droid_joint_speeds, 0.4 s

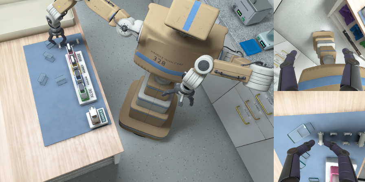R joints 39 115 -98 81 -29 22 -54, 49 -750 58, 8 -11 -99, -57 81 -13, 23, tips 0 -21 146, 0 19 146. L joints 138 10 -97 114 -70 43 -70, 270 84 310, 0 0 -100, 0 -100 0, 126, tips 0 75 146, 0 -74 147. Torso joints 542. Base. Camera 725 -76 1269, -40 -4 -91, -32 94 10

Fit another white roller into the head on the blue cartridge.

[0.02, -0.03, -0.09, 0.01, 0.11, -0.04, -0.07, 0.82, 0.000, 0.003, 0.000, 0.000, 0.000, 0.000, 0.00, 0.00, 0.00, 0.00, 0.00, 0.00, 0.00, 0.00, 0.000, 0.000, 0.000, 0.000, 0.000, 0.000, 0.000, 0.000, 0.000, 0.000]
